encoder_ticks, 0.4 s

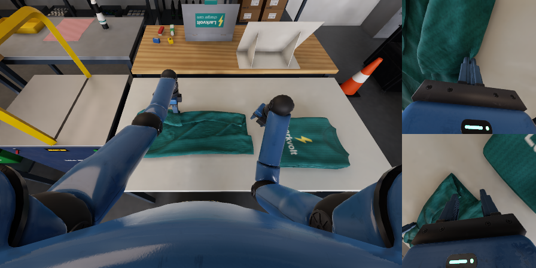R joints 10 12 117 4 -108 -148, 538 -284 111, 37 0 -93, -60 -77 -24, 50. L joints -6 51 35 1 -92 -84, 677 152 15, -9 -1 -100, 100 0 -9, 3. Torso joints 627. Base. Head 0 60. Camera 96 0 736, 50 0 -86, 0 -100 0
2163,2188,3384,2091,818,361,50,1982,2632,2450,2058,1003,1087,3,627,0,0,2048,2049,2730

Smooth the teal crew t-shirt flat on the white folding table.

2163,2188,3383,2091,818,361,50,1983,2626,2467,2058,993,1086,4,627,0,0,2048,2050,2730
